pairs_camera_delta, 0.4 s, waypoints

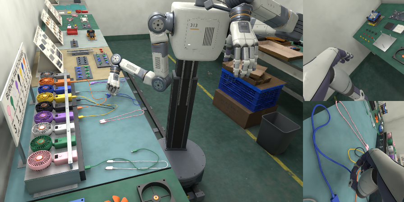R -255 -34 1437, -43 82 37, 32 52 -79, 0, tips 18 41 107, 19 52 108, 7 45 63, -10 43 57, -22 42 52. L 262 -115 747, -5 84 54, -4 -54 84, 96, tips 15 12 123, 21 -106 124, 4 -106 125, -13 -107 122, -28 -104 102. Base. Camera 791, 5 -84 -54

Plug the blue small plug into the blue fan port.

R: position x=+12 y=+30 z=+22 rotation rx=+0.5 ry=-0.1 rz=+0.2 thumb thumb_x=+0 thumb_y=+5 thumb_z=-3 index index_x=+1 index_y=-5 index_z=-3 middle middle_x=+0 middle_y=+0 middle_z=+0 ring ring_x=+0 ring_y=+0 ring_z=-1 little little_x=+0 little_y=+0 little_z=+0 | L: position x=+0 y=+0 z=+0 | base forward=+0 left=+0 turn_left=+0.0
